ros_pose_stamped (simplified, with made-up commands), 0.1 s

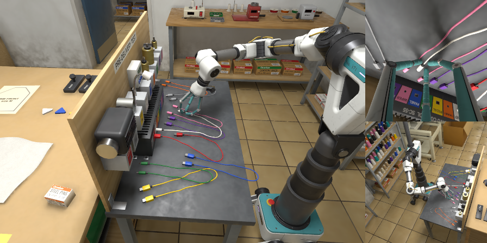R 582 -318 13, 38 -6 -92, 16 99 0, 19, tips 0 -19 200, 9 7 197, -15 9 200. Base. Camera 561 629 740, 3 -77 -64, -100 -4 1
pose: {position: {x: 0.5819, y: -0.3178, z: 0.0125}, orientation: {x: 0.081, y: 0.978, z: -0.017, w: 0.193}}
gripper: {position: 0.0189}
thumb: {thumb_x: 0.0000, thumb_y: -0.0187, thumb_z: 0.1996}
index: {index_x: 0.0091, index_y: 0.0066, index_z: 0.1971}
middle: {middle_x: -0.0151, middle_y: 0.0090, middle_z: 0.1997}
base: {forward: 0.0000, left: 0.0000, turn_left: 0.000}

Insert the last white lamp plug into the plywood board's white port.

pose: {position: {x: 0.5814, y: -0.3175, z: 0.0113}, orientation: {x: 0.080, y: 0.978, z: -0.016, w: 0.193}}
gripper: {position: 0.0282}
thumb: {thumb_x: 0.0000, thumb_y: -0.0188, thumb_z: 0.1997}
index: {index_x: 0.0228, index_y: 0.0119, index_z: 0.1999}
middle: {middle_x: -0.0158, middle_y: 0.0094, middle_z: 0.1998}
base: {forward: -0.0001, left: 0.0000, turn_left: 0.000}
